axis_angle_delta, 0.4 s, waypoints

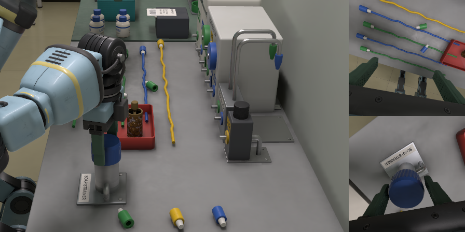R 351 -365 98, 1 0 -100, 39 92 0, 68. L 419 149 275, -1 1 -100, 0 -100 -1, 110. Camera 296 -1369 721, 17 86 -48, 98 -17 3

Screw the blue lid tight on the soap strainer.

right position: 0.0 -0.1 0.0; rotation: 0.92 -0.36 -0.16 0.1; gripper: 2.9
left position: 0.0 -0.1 0.0; rotation: -0.69 -0.73 -0.03 0.4
